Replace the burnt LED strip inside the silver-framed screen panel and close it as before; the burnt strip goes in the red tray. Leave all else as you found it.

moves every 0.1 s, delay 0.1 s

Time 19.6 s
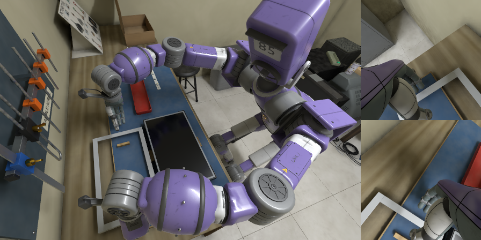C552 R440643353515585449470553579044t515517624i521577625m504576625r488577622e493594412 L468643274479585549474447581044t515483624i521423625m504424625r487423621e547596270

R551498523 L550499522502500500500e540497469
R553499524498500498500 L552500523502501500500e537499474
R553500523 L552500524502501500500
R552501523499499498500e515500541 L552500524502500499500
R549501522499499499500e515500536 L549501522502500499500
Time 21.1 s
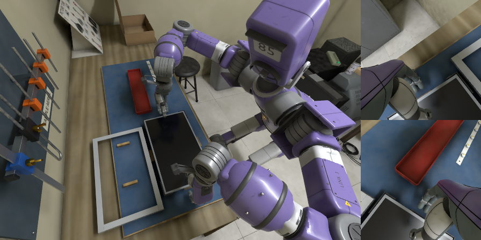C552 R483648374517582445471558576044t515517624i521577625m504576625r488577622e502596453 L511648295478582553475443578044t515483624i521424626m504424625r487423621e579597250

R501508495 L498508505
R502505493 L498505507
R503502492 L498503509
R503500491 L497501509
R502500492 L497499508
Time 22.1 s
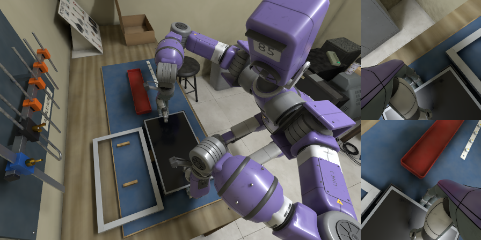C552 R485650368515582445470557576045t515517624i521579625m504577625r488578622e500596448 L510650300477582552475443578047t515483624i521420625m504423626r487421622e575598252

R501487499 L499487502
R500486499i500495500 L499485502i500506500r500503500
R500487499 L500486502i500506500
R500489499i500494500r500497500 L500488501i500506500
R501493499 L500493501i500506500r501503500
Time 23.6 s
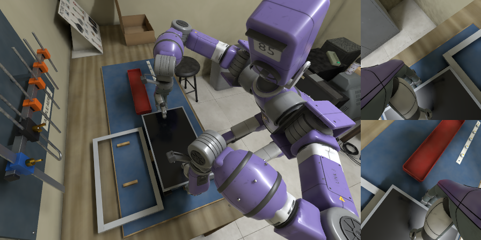C552 R483642368515582445470557576044t515517624i521576625m504576625r487576621e500593447 L507643300477582553475443578044t515483624i521425625m504424625r488424621e574595253

R466500493r501499500 L465499495i500503500r500501500
R459499492i500496500e492499481 L458498493
R455499491r500499500e492498478 L454498493i500503499
R453499491e491499474 L452498493
R454500491e491500471 L454498493
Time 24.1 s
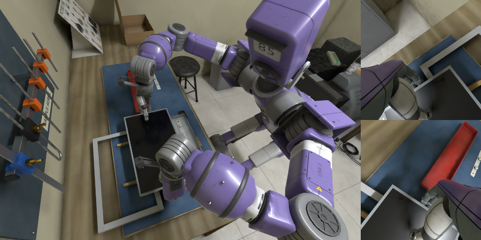C552 R463642363516582445470557576044t515517624i521576626m504576625r488577621e497593439 L487642296477582553475443578044t515483624i521424625m504424625r488423622e562594259

R454500491i501496499r500499500 L454498492
R455499491 L454498492
R456500491 L454499493r499502500
R463502493 L462501495i501503500
R470505494i499498500 L470504496499499501500
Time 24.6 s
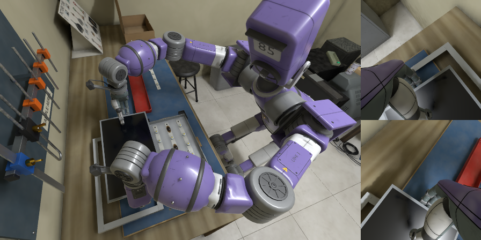C552 R442643359516582445470557576043t515517624i522575625m504576625r488577622e493595422 L466642292478582553475443578044t515483624i521424625m504424625r487423622e545595273

R481512496501500502500 L480511497498499501500
R491518497503500502500 L490518499497500500500i500503500r501502499
R497520499 L497518500497500500500
R499516501 L499515499i499502500e499503500
R499511503r500499500 L500510498
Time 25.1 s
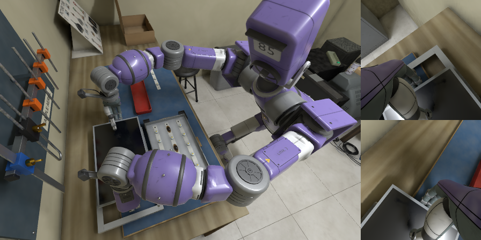C552 R433650357515583447469555578044t515517624i521576625m504576625r488577622e492599411 L457650290478584550475445580044t515483624i522424625m504424625r487423621e537599282

R499507505 L501506496
R498502507 L503502493r500501500
R498499509e500494504 L504499490
R498493507501500500500i500500499r500501500e501492501 L503496493i500499500r500499501
R499485504i500502500 L501493497
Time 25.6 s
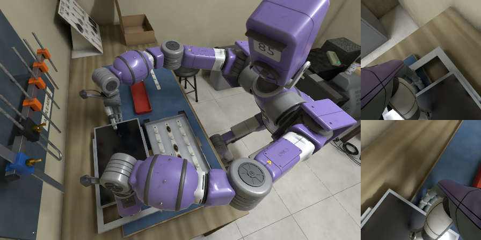C552 R432652360515583447469555578042t515517624i521574625m504576625r488576622e492600413 L459652287477584550475445580043t515483624i521426625m504424625r488424621e539600280

R499479501 L500489499i500498500r500499500
R499474501i500502501 L500487499
R500478500 L500488500
R500484500 L500492500
R500492500 L500496500
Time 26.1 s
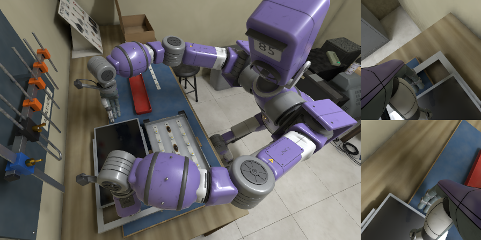C552 R432642361515584447469554578044t515517624i521576626m504576625r488577622e493595412 L459647286477584550475445580044t515483624i521424625m504424625r488423621e539597280

hold
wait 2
Rt500498501i500503501m500498499
Rt500490501i499512501m500484490r500491498
Rt500480501i496521500m501474475r501473482
Rt500476498i495523497m502473459r502466462
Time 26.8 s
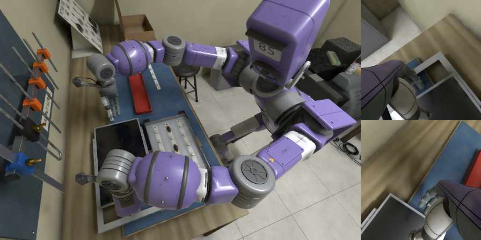C552 R432640361515584447469554578049t515511625i520585627m504565618r488570620e493594412 L459646286477584550475445580044t515483624i521424625m504424625r488423621e539597280

Rt500481498i496516497m501485466r502476452
Rm501495478r501491466
hold
Rm500500495r500501495
Rm500500498
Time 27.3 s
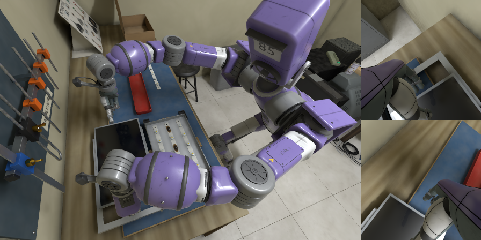C552 R432640361515584447469554578071t515488623i515606624m506544576r490540567e493594412 L459646286477584550475445580044t515483624i521424625m504424625r488423621e539597280

hold
hold
R500495499500495502500t500509502i500491502
R502490499500490503500t500514502i500485502
R509488496500483506500t500514499i500485497
R517490492500477507500t500510495i500489492
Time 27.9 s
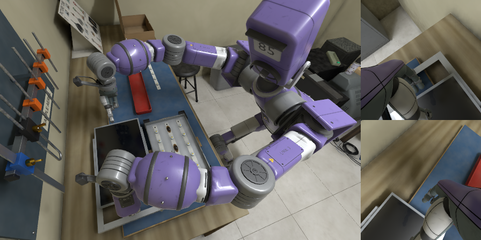C552 R432638361516584448463554576059t515496625i515596626m506544574r490541566e493593413 L459646286477584550475445580044t515483624i521424625m504424625r488423621e539597280

R526496488500472509500t500509490i500490485e503495529
R532501485500469510500t501511484i501489486e504496529
R534503484500468510500t501511487i501490491
R535503484500467510500t501512492i501490497
R534504484500467509500t501510497i501494499
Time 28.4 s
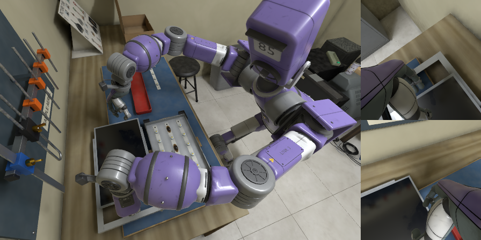C552 R446637355525588459423544547029t516515609i516576608m506544574r490541566e494591427 L459646286477584550475445580044t515483624i521424625m504424625r488423621e539597280

R533503485500467509500t500504499i501495500
R533503485500467510500i501496500e503501513
R532503486500467510500i500497500e503501511
R531502486500468510500t501502500e502502508
R531502485500468510500t501504500e501504506
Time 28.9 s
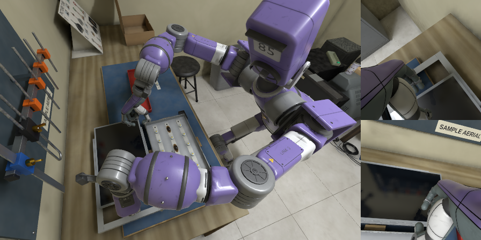C552 R464639348528593476404527493017t517523606i518567608m506544574r490541566e496593435 L459646286477584550475445580044t515483624i521424625m504424625r488423621e539597280

R533504485500467510500t500501500i500498500e501505506 L500500500
R533503486500468509500t500505498i501493497m500500498r500500498e501503505
R535503485500467509500t500501500i500499500m501500500r500499500
R535504484500468509500i500502501m500500501
R536504484500468510500t500499501r500500501
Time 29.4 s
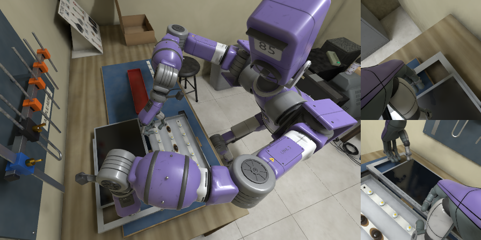C552 R481640342520598491421511439010t517528605i518563606m506543573r490540565e496594437 L459646286477584550475445580044t515483624i521424625m504424625r488423621e539597281

R537505485500468510500e498501495
R532509487500469509500
R524515490500471508500
R514523494500476507500
R506528498500481506500
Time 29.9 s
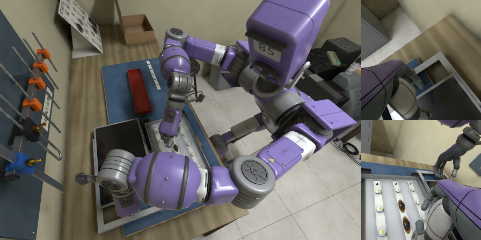C552 R498645335505600498465500406013t517527606i518566608m506543575r490540566e495597434 L459646286477584550475445580044t515483624i521424625m504424625r488423621e539597280

R501525500500489503500
R500518500
R500509500
hold
hold
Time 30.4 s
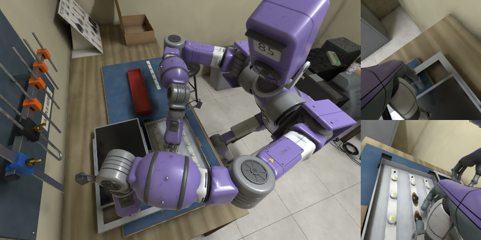C552 R499655335500600499483499402013t517527606i518566608m506543575r490540566e494604434 L459646286477584550475445580044t515483624i521424625m504424625r488423621e539597280

hold
R499502500
R499503500
R499505500
R499505500
R500505500
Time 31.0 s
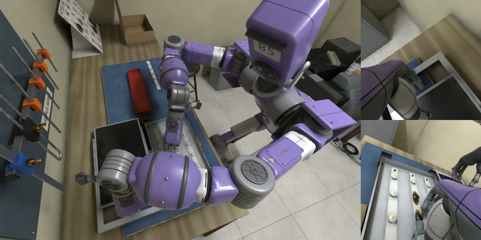C552 R499657335501600499482499402013t517527606i518566608m506543575r490540566e494604434 L459646286477584550475445580044t515483624i521424625m504424625r488423621e539597280

R500505500e500499500
R500505500
R500505500
R500505500
R500500500
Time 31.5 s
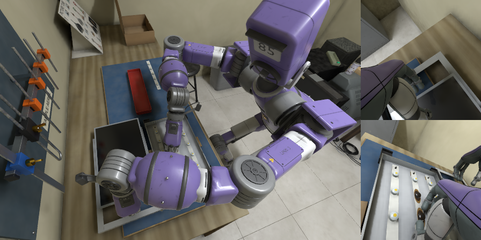C552 R499659335500600498482498402013t517527606i518566608m506543575r490540566e494605434 L459646286477584550475445580044t515483624i521424625m504424625r488423621e539597280

Ri499501500
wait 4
Rt500501500i500499500
Rt500505500i500495500
R500501500
Ri500495500
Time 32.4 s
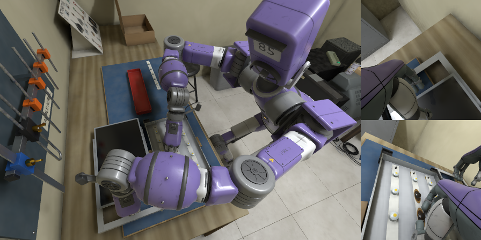C552 R499659335500600499482499402011t517528606i517565608m506543575r490540566e494605434 L459646286477584550475445580044t515483624i521424625m504424625r488423621e539597280

Rt500502500i500495500
hold
R500502500i500495500
Rt500497500i500495500
Rt501500500i500499500
R500501501500500500500t500503499i500499499m500500498r500500498
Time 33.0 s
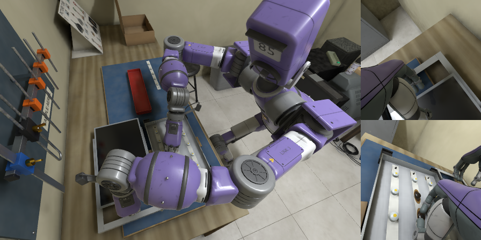C552 R499659335500600498482498402005t517530606i518557608m506543574r490540566e494605434 L459646286477584550475445580044t515483624i521424625m504424625r488423621e539597280

Rm500500497r500500497
R500501500t500504499i500498499m500500497
Ri500497499m500500497r500500497
Rm500500497r500500497
hold
